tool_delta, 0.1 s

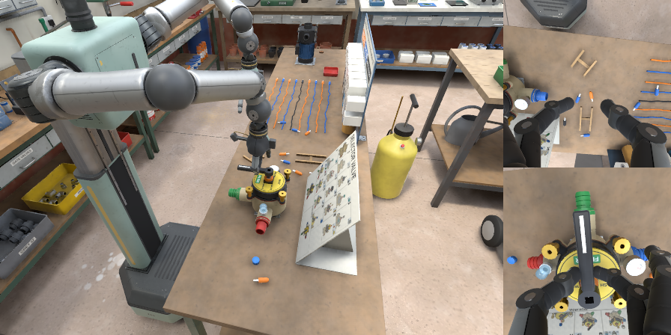R -10 659 758, -5 100 1, 24 0 97, 11, tips 0 -16 144, 23 78 145, 0 13 145, -23 82 144. L -28 564 1072, 0 100 0, 21 0 98, 33, tips 0 26 145, 23 -102 129, 0 -24 147, -23 -102 129. Base. Camera 857, -3 65 76, 100 5 0

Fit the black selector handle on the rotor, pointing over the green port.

R500500504500500500489t500523488i500500500m500466480r500500500 L500500500500500500499t500500500i500500501m500500500r500501500 B500500500
